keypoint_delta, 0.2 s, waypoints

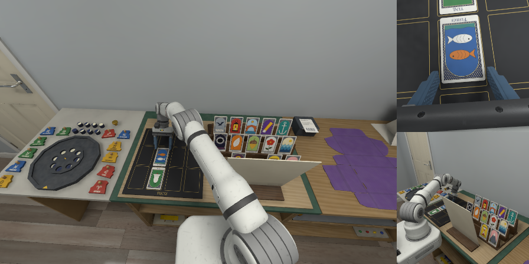R -205 767 570, -4 81 -58, -100 0 7, 73. Base. Head 0 48. Camera 803, 0 74 67, 100 0 0

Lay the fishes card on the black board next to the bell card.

R500500500506500500494500500 B500500500 E501500
